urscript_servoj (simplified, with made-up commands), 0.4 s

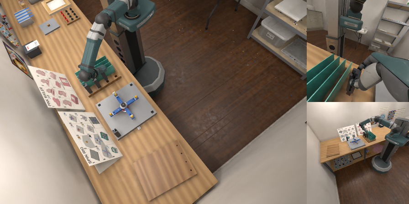R joints 74 67 53 104 -141, 162 -493 976, -43 11 -90, 26 97 0, 12, tips 15 27 124, 15 65 125, 6 44 66. Torso joints 722. Base. Camera 1030 -798 2100, -32 28 -90, 77 64 -8
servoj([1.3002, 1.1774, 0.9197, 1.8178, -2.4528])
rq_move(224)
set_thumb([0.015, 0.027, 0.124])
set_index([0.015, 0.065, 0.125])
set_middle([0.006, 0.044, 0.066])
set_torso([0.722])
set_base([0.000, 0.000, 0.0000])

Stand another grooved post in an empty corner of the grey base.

servoj([1.3003, 1.1768, 0.9171, 1.8239, -2.4521])
rq_move(255)
set_thumb([0.016, 0.043, 0.121])
set_index([0.017, 0.050, 0.121])
set_middle([0.006, 0.044, 0.063])
set_base([0.000, 0.000, 0.0005])
